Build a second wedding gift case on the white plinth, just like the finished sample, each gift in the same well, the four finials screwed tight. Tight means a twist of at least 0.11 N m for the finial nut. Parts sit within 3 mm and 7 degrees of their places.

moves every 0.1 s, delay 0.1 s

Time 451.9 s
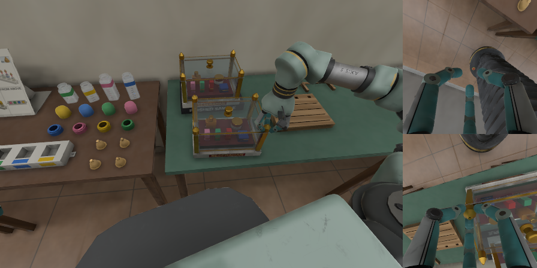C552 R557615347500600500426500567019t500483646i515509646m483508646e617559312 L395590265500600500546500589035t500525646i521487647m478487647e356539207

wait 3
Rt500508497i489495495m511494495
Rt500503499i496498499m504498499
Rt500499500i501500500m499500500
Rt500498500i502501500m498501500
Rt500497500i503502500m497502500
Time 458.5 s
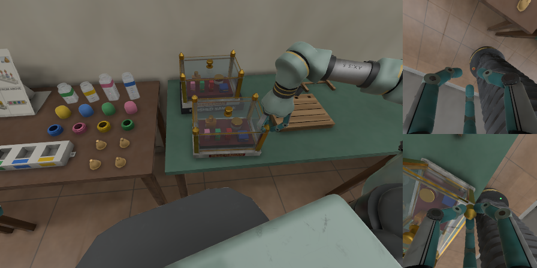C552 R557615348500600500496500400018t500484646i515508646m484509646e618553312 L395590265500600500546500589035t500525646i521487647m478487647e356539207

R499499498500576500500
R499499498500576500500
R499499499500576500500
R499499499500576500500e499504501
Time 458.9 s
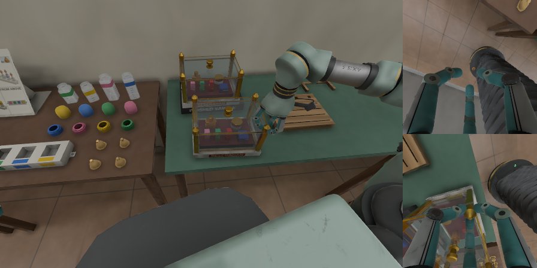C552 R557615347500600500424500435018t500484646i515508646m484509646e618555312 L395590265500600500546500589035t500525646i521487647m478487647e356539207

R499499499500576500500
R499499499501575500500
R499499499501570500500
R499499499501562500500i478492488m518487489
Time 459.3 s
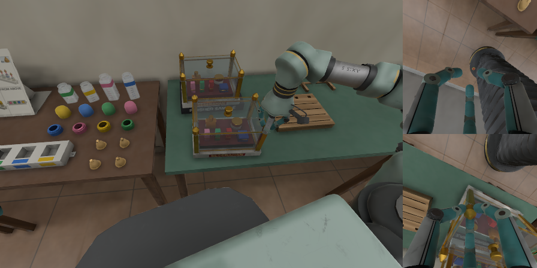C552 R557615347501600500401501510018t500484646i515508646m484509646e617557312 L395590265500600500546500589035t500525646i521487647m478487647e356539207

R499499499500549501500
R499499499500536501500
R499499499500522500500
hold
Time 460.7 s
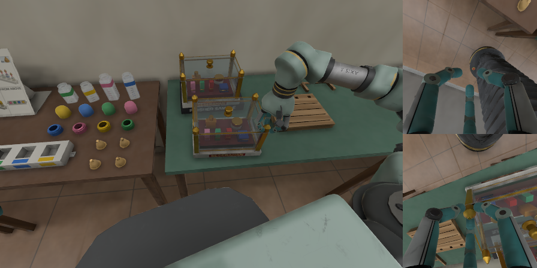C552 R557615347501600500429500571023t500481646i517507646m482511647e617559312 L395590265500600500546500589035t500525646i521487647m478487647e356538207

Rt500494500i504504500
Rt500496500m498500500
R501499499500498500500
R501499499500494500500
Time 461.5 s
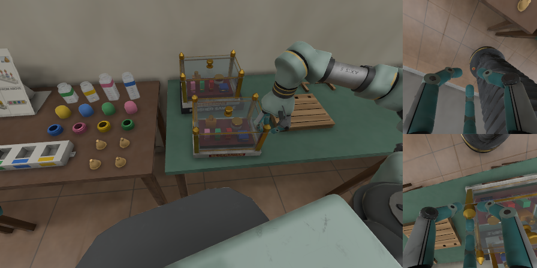C552 R557615347501600500420500559033t500475646i521512646m479512646e617558312 L395590265500600500546500589035t500525646i521487647m478487647e356538207

R500499499500470500500t500507500i493497500m506496500
R501500499500475500500t500511500i490495500m509494500
R501500499500483501500t500511500i490495500m509494500
Rt500501499i497499498m503498498
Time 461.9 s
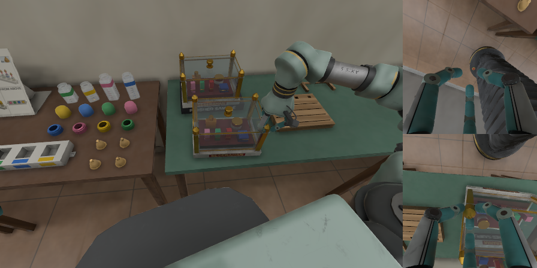C552 R557615347501600500405501533021t500481647i516509647m483509647e617558312 L395590265500600500546500589035t500525646i521487647m478487647e356538207

R500500499500498500500t500508494i489493492m513493491
R500501499500505500500t500517489i479487484m524487483
R500500499500509500500t500521488i476484482m527485481
R500499499500512500500t500517491i479487486m523487485
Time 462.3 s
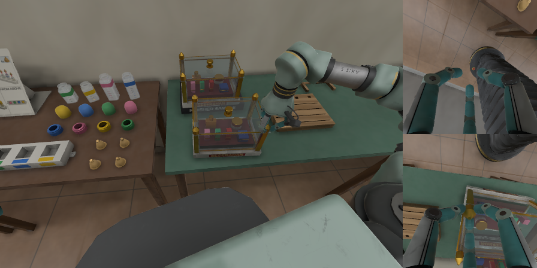C552 R557615347500600500405500530019t500482645i514508645m485509645e617558312 L395590265500600500546500589035t500525646i521487647m478487647e356538207

R500498499501513500500t500513494i484491491m518490490
R500498499500513500500
R500498499500513500500
R500499499500513500500t500515492i480491488m519487487
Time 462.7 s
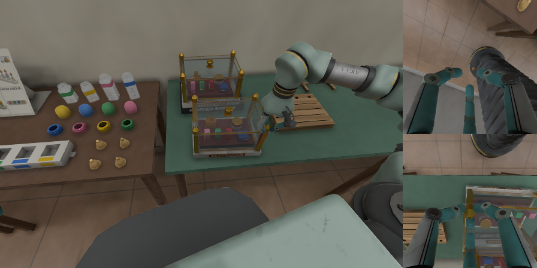C552 R557615347500600500410500543019t500482645i516507645m486510645e617558312 L395590265500600500546500589035t500525646i521487647m478487647e356538207

R500499498500514500500t500517491i476490485m521485485e499497501
R500499498500514500500t500519489i473489483m523483483
R500498498500514500500i473490483m522482483
R500499498500513500500i473491483m521481483
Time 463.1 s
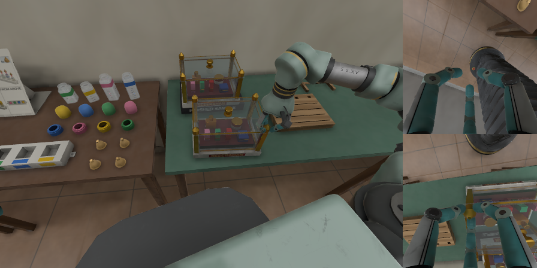C552 R557615347500600500417500555018t500483645i516505645m487511645e617558312 L395590265500600500546500589035t500525646i521487647m478487647e356539207

R500498498500513500500i472492483
R500498498500514500500
R500498498500512500500
Ri472493483m520479483
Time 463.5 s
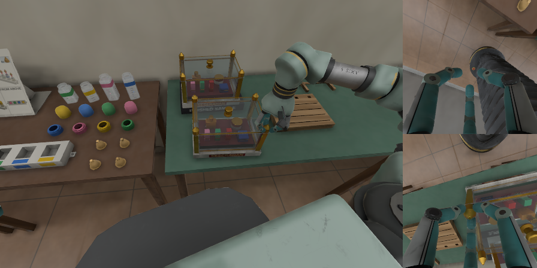C552 R557615347500600500425500566018t500483645i516505645m487511645e617558312 L395590265500600500546500589035t500525646i521487647m478487647e356539207

hold
hold
Ri471494483m519477483
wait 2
Rt500510496i485495493m512489493
Rt500499500i500499500m501500500
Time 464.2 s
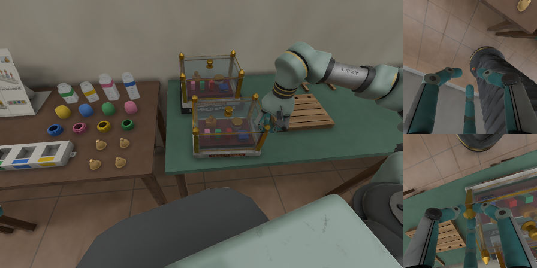C552 R557615347500600500428500569018t500483645i515506645m487511645e617558312 L395590265500600500546500589035t500525646i521487647m478487647e356539207

R500499499t500498500i502501500m499501500
Rt500497500i502502500m498501500
Ri502502499m498500499
hold
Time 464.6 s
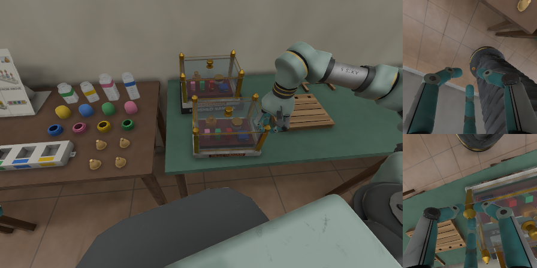C552 R557615347500600500428500570024t500480645i518507645m485514646e617558312 L395590265500600500546500589035t500525646i521487647m478487647e356539207

Rt500501500
Rt500501500
R500499499501498500500
R500498499501494500500
R500498499500487500500
R501498499500479500500
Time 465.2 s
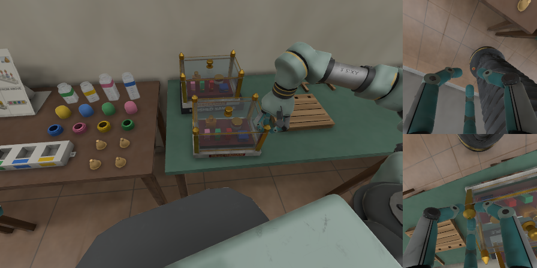C552 R557615347500600500427500569025t500480645i519508645m484513645e617558312 L395590265500600500546500589035t500525646i521487647m478487647e356539207

R501499499500473500500
R501499499500470500500
R500500499500472500500t500505502i495500502m503494502
R500500499500476500500t500508502i492499502m506493502
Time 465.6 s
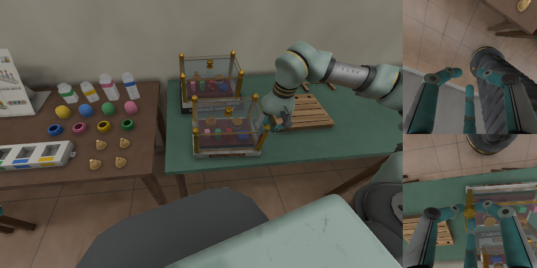C552 R557615347500600500413500548025t500480645i519508645m484513645e618558312 L395590265500600500546500589035t500525646i521487647m478487647e356539207

R500500500500483500500t500501501i498502501m500497501
Rt500505495i494497495m508495494
R500501500500498500500t500513490i484491488m519489486
R500500499500505500500t500521487i476486482m527485480
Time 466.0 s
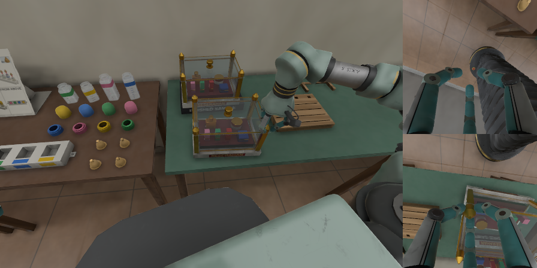C552 R557615347500600500404500528021t500481647i516509646m484510647e617557312 L395590265500600500546500589035t500525646i521487647m478487647e356539207

R500499499500510500500t500518490i481488487m522488485
R500498499501512500500t500513494i486492492m516491490
R500498499500513500500m516491490
R500498498500513500500
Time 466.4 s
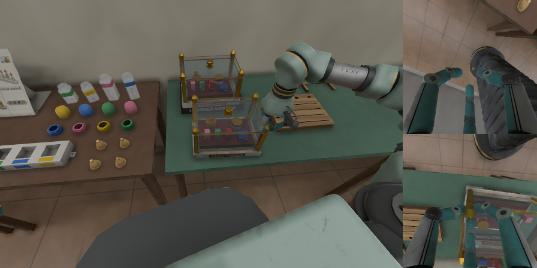C552 R557615347500600500406500535019t500483645i516507644m486510645e617558312 L395590265500600500546500589035t500525646i521487647m478487647e356539207

R500498498500513500500t500514493i484492491m516489489
R500498498500513500500t500516491i481491488m518487487
R500498498500513500500t500518490i478490486m520485485
R500498498500514500500t500519489i476490485m521484484
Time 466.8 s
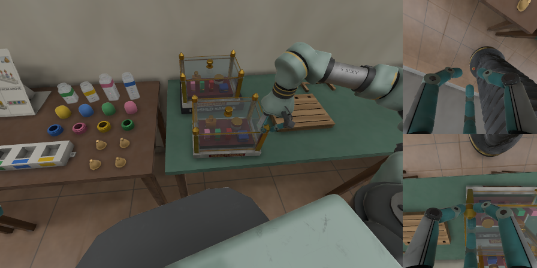C552 R557615347501600500412500548019t500483645i516506644m487512645e617558312 L395590265500600500546500589035t500525646i521487647m478487647e356539207

R500498499500514500500m521483484
R499498499501514500500i476491486m520482484
R499498499501513500500
R499498498501513500500i475493486m518480484
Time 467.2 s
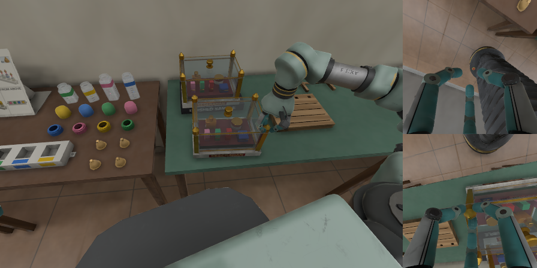C552 R557615347501600500420501560018t500483644i517504644m489513644e617559312 L395590265500600500546500589035t500525646i521487647m478487647e356539207

R499498498500511501500
hold
Ri475495486m517478484
R500498499500502500500
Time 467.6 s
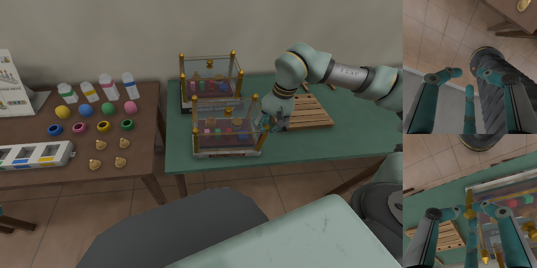C552 R557615347500600500428500569018t500483644i517503644m489514644e617559312 L395590265500600500546500589035t500525646i521487647m478487647e356539207

Ri475497487m517477484
R500498499
hold
Ri475498487m517476483
hold
R500497499i474499487m516474483
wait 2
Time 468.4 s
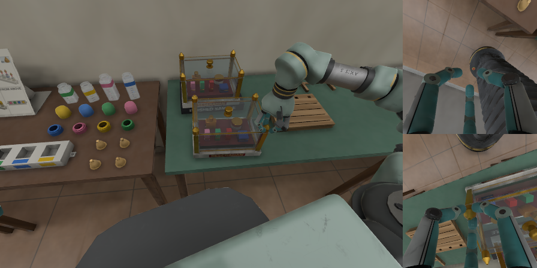C552 R557615347500600500428500570018t500483644i516504644m488513645e617559312 L395590265500600500546500589035t500525646i521487647m478487647e356539207

Rt500514493i481496491m516481487
Rt500505498i493500498m505493497
Rt500499500i501500500m499500500
Rt500498500i502501500m498501500
Rt500498499i502502499
hold
Rt500499500m499500500
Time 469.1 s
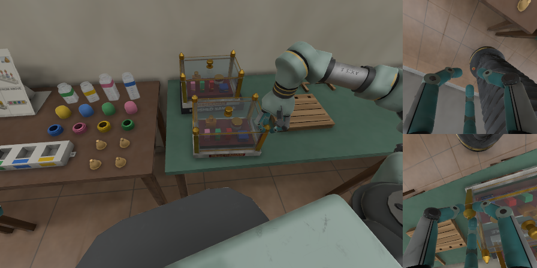C552 R557615347500600500429500570023t500480645i518504644m486515645e617559312 L395590265500600500546500589035t500525646i521487647m478487647e356539207

hold
Rt500500501
R500499499500496500500t500499501i501503502m497499501
R500499499500491500500t500497501i502505502m495498501
R500498499500483500500i502505502m495498501
R500499499500476500500t500497501i502504501m496499501
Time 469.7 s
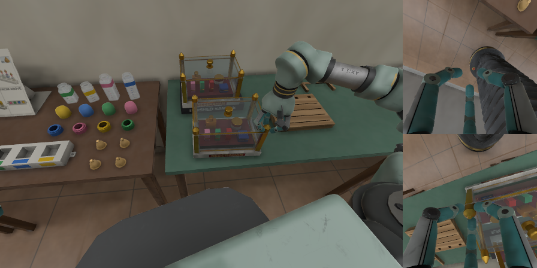C552 R557615347500600500427500568026t500479646i519507645m483514646e617559312 L395590265500600500546500589035t500525646i521487647m478487647e356539207

R500499499500471500500
R500499499500470500500t500503501i497500501m502497501
R501499499500473500500t500511500i491496501m510493500
R501500499500479500500t500511500i490495500
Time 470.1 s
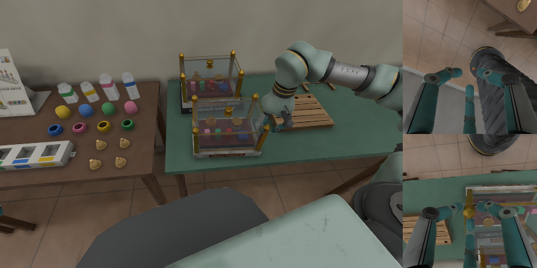C552 R557615347500600500411500545031t500477647i521511646m480512647e617558312 L395590265500600500546500589035t500525646i521487647m478487647e356539207

Rt500504499i495498498m505497498
Rt500509494i489493492m513492491
R500501499500501500500t500517489i480487485m524487483
R500500499500507500500t500516490i482488487m522488485
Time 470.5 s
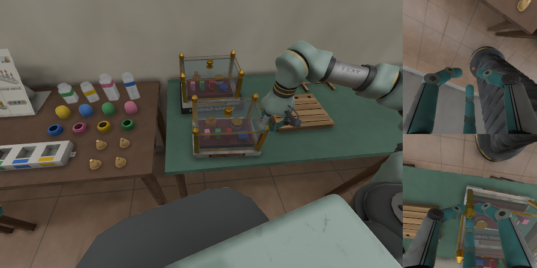C552 R557615347500600500404500529020t500482647i515509646m484509647e617558312 L395590265500600500546500589035t500525646i521487647m478487647e356539207

R500499499500511500500t500514493i484490490m520489488
R500499499500513500500t500514493m519489488
R500499499500513500500
R500499499500513500500t500515492i482490489m519487487
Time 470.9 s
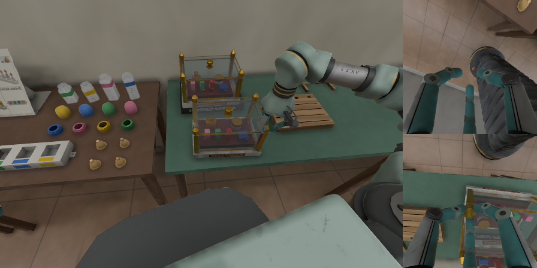C552 R557615347500600500407500537019t500483646i515508645m485509646e617558312 L395590265500600500546500589035t500525646i521487647m478487647e356539207

R500499498500513500500t500518490i479489486m521485485e499497501
R500499498501514500500t500520489i476488484m523483483
R500498498501514500500t500521488i474489483m524482482
R500498498500514500500
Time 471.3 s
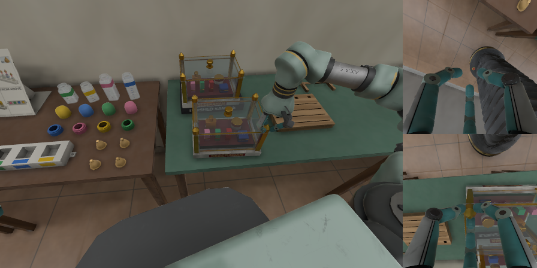C552 R557615347500600500413500549018t500483645i516506645m486510646e617558312 L395590265500600500546500589035t500525646i521487647m478487647e356539207

R500498498500513500500m523481482
R499498498500513500500
R499498498500513500500t500520489i473492483m522479482
R499498498500513500500
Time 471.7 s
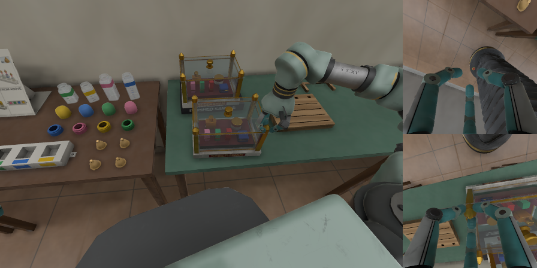C552 R557615347501600500421500561018t500483645i516505645m488512645e617558312 L395591265500600500546500589035t500525646i521487647m478487647e356539207

R499498498500510501500i472493483m520477482
hold
Ri471495484m519475482
hold
